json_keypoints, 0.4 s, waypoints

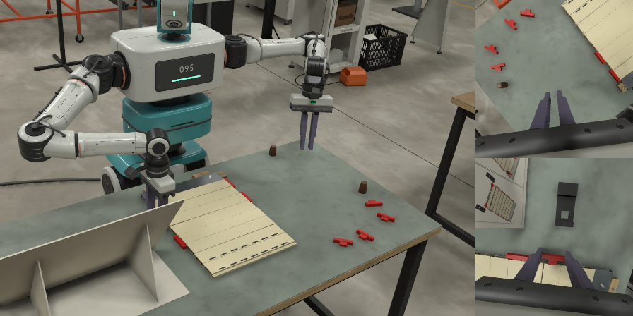R 358 -210 28, 0 0 -100, -100 2 0, 55. L 373 328 147, 15 -9 -99, -50 -87 0, 16. Base. Camera 1495 -824 1006, -68 53 -50, 57 81 8
{"right": {"points": [358.4, -210.0, 147.9, 395.7, -210.9, 27.8, 320.3, -209.7, 28.1]}, "left": {"points": [355.5, 337.9, 265.0, 364.3, 311.9, 146.8, 382.3, 343.2, 146.8]}, "base": [0.0, 0.0, 0.000]}

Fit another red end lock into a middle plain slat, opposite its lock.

{"right": {"points": [358.3, -210.2, 132.9, 393.5, -211.0, 12.9, 323.0, -209.7, 12.9]}, "base": [-0.3, -0.1, 0.000]}
